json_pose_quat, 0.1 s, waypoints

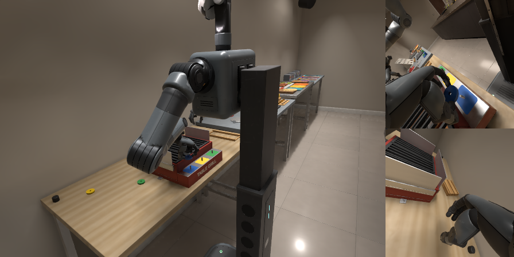R 506 -433 168, 0 0 -100, 58 81 0, 39, tips 16 19 124, 26 74 125, 6 75 125, -13 40 67. L 250 27 141, 11 -5 -99, 28 96 -2, 20, tips 17 -21 108, 26 -71 109, 6 -44 65, -13 -41 58. Base. Camera -381 810 656, 57 -75 -33, -81 -58 -6
{"right": {"position": [0.506, -0.433, 0.168], "rotation": [0.002, -0.305, -0.952, 0.000], "gripper": 0.039, "thumb": [0.016, 0.019, 0.124], "index": [0.026, 0.074, 0.125], "middle": [0.006, 0.075, 0.125], "ring": [-0.013, 0.040, 0.067]}, "left": {"position": [0.250, 0.027, 0.141], "rotation": [0.056, 0.142, 0.988, -0.016], "gripper": 0.020, "thumb": [0.017, -0.021, 0.108], "index": [0.026, -0.071, 0.109], "middle": [0.006, -0.044, 0.065], "ring": [-0.013, -0.041, 0.058]}, "base": [0.000, 0.000, 0.000]}

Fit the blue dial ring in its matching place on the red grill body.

{"right": {"position": [0.506, -0.433, 0.169], "gripper": 0.040}, "left": {"position": [0.248, 0.016, 0.105], "rotation": [0.056, 0.148, 0.987, -0.018], "gripper": 0.006, "thumb": [0.018, -0.023, 0.106], "index": [0.026, -0.068, 0.108], "ring": [-0.013, -0.040, 0.059]}}
